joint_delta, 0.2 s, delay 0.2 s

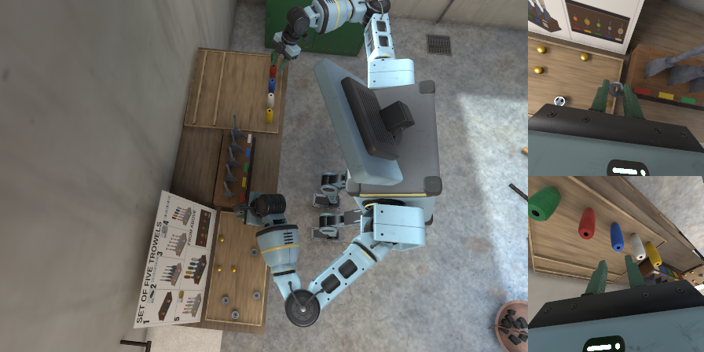R joints 99 90 -68 116 101 -72 -21, 436 -415 178, 28 30 -91, -72 69 0, 32. L joints 110 51 -88 125 -122 82 76, 508 206 135, 50 0 -87, 0 -100 0, 25. Torso joints 422. Base. Camera 425 428 1282, 1 -31 -95, -99 -11 2

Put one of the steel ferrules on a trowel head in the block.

R500501500500501500500500 L542339536440548588567475 B500500500
